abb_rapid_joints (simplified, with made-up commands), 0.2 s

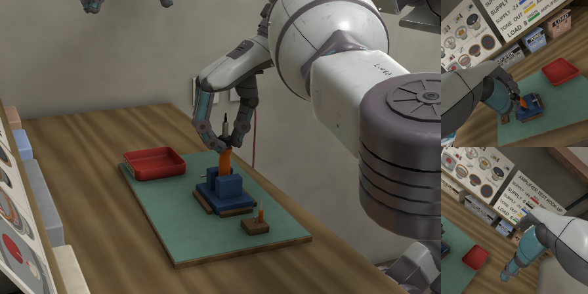R joints 55 136 -24 132 107 -31 29, 535 -450 315, 0 0 -100, 100 0 0, 119, tips 21 -14 152, 30 130 154, 6 130 155. L joints 112 6 -85 128 44 -113 102, 487 -203 125, 0 0 -100, -99 12 0, 13, tips 21 -41 153, 33 -75 154, 9 -74 155. Torso joints 292. Camera 963 510 451, -51 -78 -37, -84 54 2
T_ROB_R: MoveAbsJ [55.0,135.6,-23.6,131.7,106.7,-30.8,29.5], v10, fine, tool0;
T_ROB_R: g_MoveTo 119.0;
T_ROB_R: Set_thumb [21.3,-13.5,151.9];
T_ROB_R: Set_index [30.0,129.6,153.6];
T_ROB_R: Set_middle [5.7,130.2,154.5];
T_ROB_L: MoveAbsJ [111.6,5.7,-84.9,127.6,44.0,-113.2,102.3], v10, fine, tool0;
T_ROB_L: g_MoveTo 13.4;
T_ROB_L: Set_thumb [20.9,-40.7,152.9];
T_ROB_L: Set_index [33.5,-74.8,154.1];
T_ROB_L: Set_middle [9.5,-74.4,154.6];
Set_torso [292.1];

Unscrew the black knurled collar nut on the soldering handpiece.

T_ROB_R: MoveAbsJ [55.0,135.6,-23.6,131.8,106.6,-30.7,29.6], v10, fine, tool0;
T_ROB_L: MoveAbsJ [112.9,6.8,-85.3,128.2,44.8,-110.1,100.3], v30, fine, tool0;
T_ROB_L: g_MoveTo 0.3;
T_ROB_L: Set_thumb [21.8,-44.7,151.9];
T_ROB_L: Set_index [33.5,-72.8,153.6];
T_ROB_L: Set_middle [9.0,-71.4,153.6];
